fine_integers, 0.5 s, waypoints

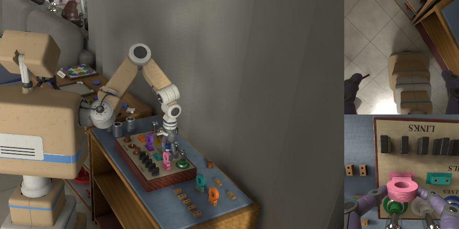R 169 -543 139, 1 1 -100, 85 52 1, 42, tips 0 -28 145, 0 30 146. L 404 69 255, 0 0 -100, 0 -100 0, 126, tips 0 75 146, 0 -74 147. Base. Camera -1255 -582 1079, 89 2 -46, 5 -100 6
16895,-54259,13916,-15391,-27385,-181,4182,0,-2848,14514,0,2994,14588,40390,6928,25455,-31400,1,22,12610,0,7455,14602,0,-7402,14657,0,0,0

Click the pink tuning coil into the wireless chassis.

16854,-54034,11982,-15398,-27402,-189,2716,0,224,13320,0,-1425,12489,40324,7165,25464,-31421,-1,17,12610,0,7455,14602,0,-7402,14657,-17,-9,-1
